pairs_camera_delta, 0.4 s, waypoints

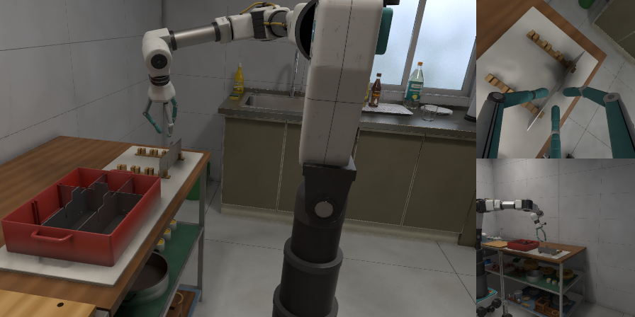R -250 -96 1280, -5 70 71, 100 5 2, 28, tips 0 -21 200, 18 11 199, -18 10 199. Base. Camera 551, 6 -93 -36

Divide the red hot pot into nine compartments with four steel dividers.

position x=+11 y=+19 z=+46 rotation rx=-0.9 ry=+7.8 rz=+3.5 grip=+1 thumb thumb_x=+0 thumb_y=+0 thumb_z=+0 index index_x=+0 index_y=+0 index_z=+0 middle middle_x=+0 middle_y=+0 middle_z=+0 | base forward=+0 left=+0 turn_left=+0.0
